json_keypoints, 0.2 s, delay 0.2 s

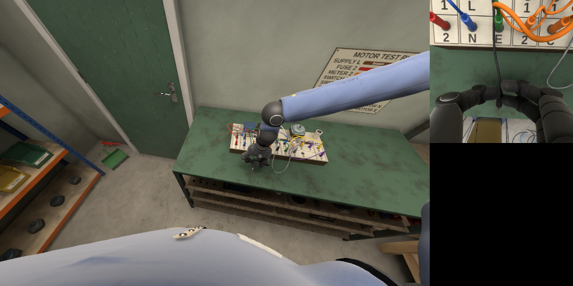R 570 -121 59, 9 0 -100, -1 -100 -1, 1, tips 0 -14 158, 15 8 159, -15 12 161. Base. Camera 131 9 754, 60 12 -79, 19 -98 0
{"arm": {"points": [559.8, -121.7, 178.3, 570.5, -110.5, 58.9, 570.3, -131.7, 58.7], "thumb": [0.0, -13.7, 158.1], "index": [15.2, 8.1, 159.2], "middle": [-15.2, 12.0, 160.7]}, "base": [0.0, 0.0, 0.000]}

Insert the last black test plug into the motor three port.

{"arm": {"points": [559.6, -119.0, 221.6, 571.5, -110.5, 102.0, 568.5, -130.3, 102.0], "thumb": [0.0, -7.9, 155.0], "index": [15.2, 5.6, 157.9], "middle": [-15.2, 5.1, 157.6]}}
